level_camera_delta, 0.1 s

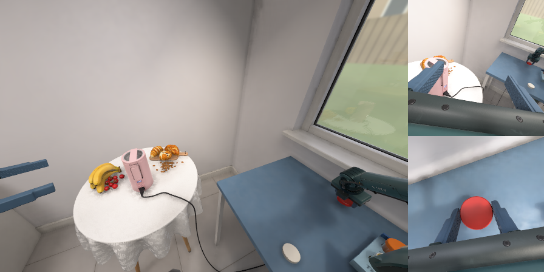R 661 577 391, 47 87 16, 31 1 -95, 55. L -388 251 233, 64 19 75, 76 1 -65, 110. Base. Camera 1386, 0 51 86, 100 0 0

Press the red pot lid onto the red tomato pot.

R488485503500481501490 L500500500 B500500500
